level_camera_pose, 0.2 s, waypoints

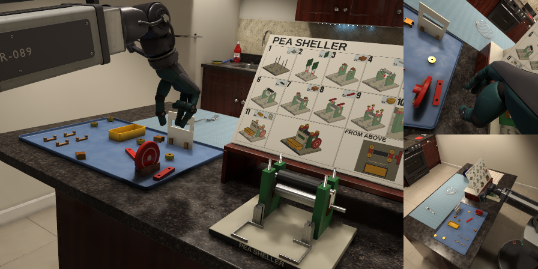R -53 220 830, -11 98 -13, 77 17 61, 32, tips 15 24 122, 24 71 123, 6 71 123, -9 31 79, -18 32 71. Base. Camera 381, 2 29 96, 100 -7 0
R487555457489598487577517561032t500500500i500500500m500500500r500500500l500500500 B500500500

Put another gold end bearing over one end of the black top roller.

R474558465490599487580516558033l500500501
